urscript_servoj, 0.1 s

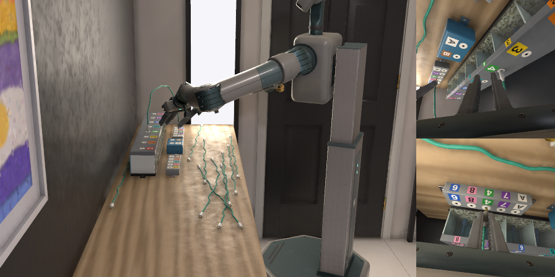R joints 55 27 -72 86 31 -49 40, 787 -66 71, 65 31 -70, -43 90 0, 10. L joints 65 56 -80 110 45 -46 42, 708 252 170, 65 -30 -70, 41 91 0, 22. Torso joints 788. Base. Camera -505 2385 827, 40 -87 -29, -91 -42 1
servoj([0.9577, 0.4680, -1.2633, 1.5022, 0.5472, -0.8637, 0.7005]) # right
rq_move(234) # right
servoj([1.1383, 0.9817, -1.4023, 1.9227, 0.7796, -0.8091, 0.7319]) # left
rq_move(210) # left
set_torso([0.788])
set_base([0.000, 0.000, 0.0000])

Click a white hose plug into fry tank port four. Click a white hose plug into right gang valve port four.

servoj([0.9674, 0.4390, -1.2642, 1.4481, 0.5554, -0.8462, 0.6827]) # right
rq_move(255) # right
servoj([1.1030, 1.0128, -1.3855, 2.1204, 0.6706, -0.9263, 0.8773]) # left
set_base([0.000, 0.000, -0.0002])
